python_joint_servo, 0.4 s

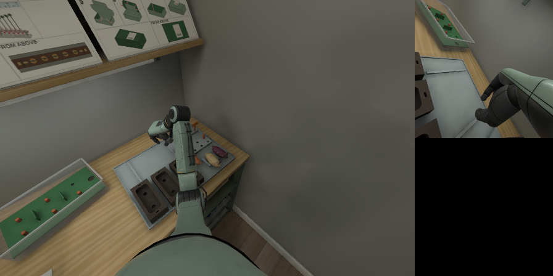R joints 6 36 93 33 -100 -52, 719 54 138, 16 -2 -99, 53 85 6, 11, tips 20 34 148, 21 78 150, 8 52 90, -13 49 79. Torso joints 626. Base. Camera 108 -22 748, 68 -19 -71, -27 -96 0
arm.servo_j([0.100, 0.625, 1.631, 0.573, -1.744, -0.907])
arm.gripper.move(0.011)
arm.move_thumb(0.020, 0.034, 0.148)
arm.move_index(0.021, 0.078, 0.150)
arm.move_middle(0.008, 0.052, 0.090)
arm.move_ring(-0.013, 0.049, 0.079)
torso.move(0.626)
base.move(0.000, 0.000, 0.000)

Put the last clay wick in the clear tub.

arm.servo_j([0.253, 0.698, 1.478, 0.616, -1.702, -1.061])
arm.move_index(0.021, 0.077, 0.150)
